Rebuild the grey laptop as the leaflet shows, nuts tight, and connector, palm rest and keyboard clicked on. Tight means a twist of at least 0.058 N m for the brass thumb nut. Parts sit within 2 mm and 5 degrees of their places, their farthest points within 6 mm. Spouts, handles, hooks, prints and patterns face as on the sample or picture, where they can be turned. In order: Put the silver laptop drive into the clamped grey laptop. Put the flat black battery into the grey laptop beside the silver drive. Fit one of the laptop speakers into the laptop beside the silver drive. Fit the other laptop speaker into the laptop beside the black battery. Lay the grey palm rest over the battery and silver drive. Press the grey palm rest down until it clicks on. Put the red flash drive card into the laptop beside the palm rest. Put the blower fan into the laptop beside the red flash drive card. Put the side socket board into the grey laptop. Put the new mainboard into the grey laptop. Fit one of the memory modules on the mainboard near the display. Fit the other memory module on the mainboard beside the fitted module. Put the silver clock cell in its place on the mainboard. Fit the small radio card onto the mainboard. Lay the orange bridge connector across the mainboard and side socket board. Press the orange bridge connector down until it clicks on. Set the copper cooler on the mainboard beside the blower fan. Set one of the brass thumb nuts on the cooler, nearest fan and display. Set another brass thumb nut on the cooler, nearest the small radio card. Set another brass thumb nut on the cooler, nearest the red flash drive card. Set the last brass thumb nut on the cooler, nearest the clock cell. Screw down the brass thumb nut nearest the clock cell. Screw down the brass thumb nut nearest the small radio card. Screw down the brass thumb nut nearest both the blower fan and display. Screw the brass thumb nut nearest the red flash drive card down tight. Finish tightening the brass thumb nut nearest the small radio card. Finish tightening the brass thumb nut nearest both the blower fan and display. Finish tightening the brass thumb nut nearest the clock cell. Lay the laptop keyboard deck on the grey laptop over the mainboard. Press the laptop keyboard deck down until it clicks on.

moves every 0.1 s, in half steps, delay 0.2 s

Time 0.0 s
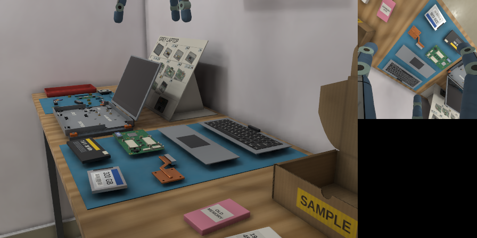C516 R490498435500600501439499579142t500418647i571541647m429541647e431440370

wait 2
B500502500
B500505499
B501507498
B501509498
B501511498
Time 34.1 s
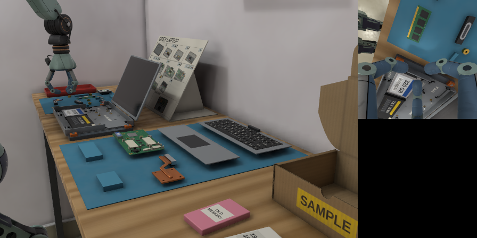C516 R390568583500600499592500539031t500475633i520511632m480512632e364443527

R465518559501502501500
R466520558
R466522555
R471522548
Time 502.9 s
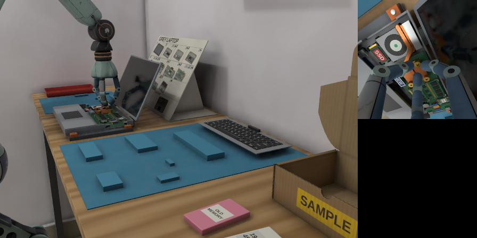C516 R433572563500600500594500466017t500484647i514508646m486508647e380449527

R489500497500386500500
R487500495500386503500
R487500495500384503500
R487500495500386500500
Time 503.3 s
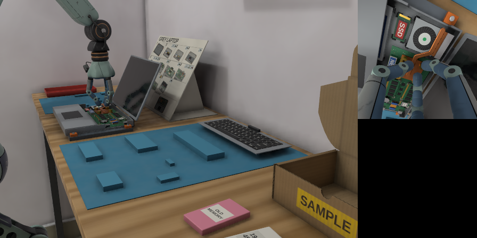C516 R430572562500600500587500549017t500484647i515508646m486508647e379448526

R486500497500386500500
R486500497500386500500
R487500495501386501500
R486500494501386501500
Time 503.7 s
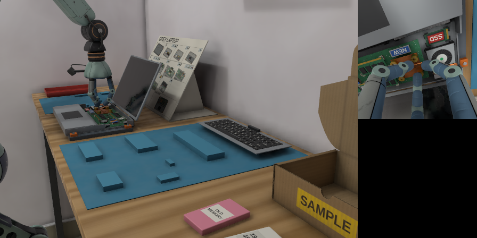C516 R427572561500600500518500598017t500484647i515508646m486508647e377447525

R489500494500386500500
R493502495500386500500
R496502498499386501500
R499504499499386501500
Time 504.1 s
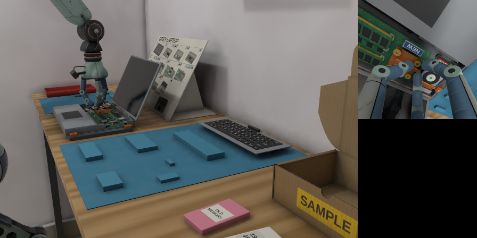C516 R425572560500600500437500577017t500484647i515508646m486508647e375446524

R499508499500386500500
R500510497501386501500
R501508499501394501500
R500504500500432500500
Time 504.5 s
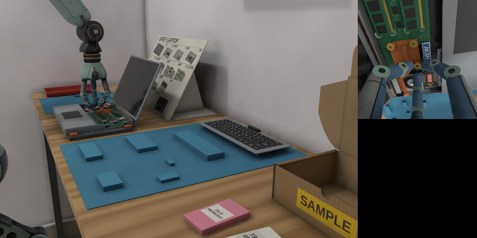C516 R424574560500600500400500502017t500484647i515508646m486508647e376447525

R500502500
R500500500500496500500
hold
hold
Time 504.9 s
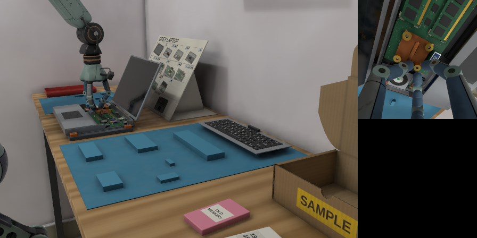C516 R424575559500600500407500462017t500484647i515508646m486508647e377447525

Rt500505500i496498500m504497500
R500502500
Rt500505500i496497500m505497500
R500502500500508500500t500501500i496497500m505497500
R500502500501550499500t500504498i496498498m504497498
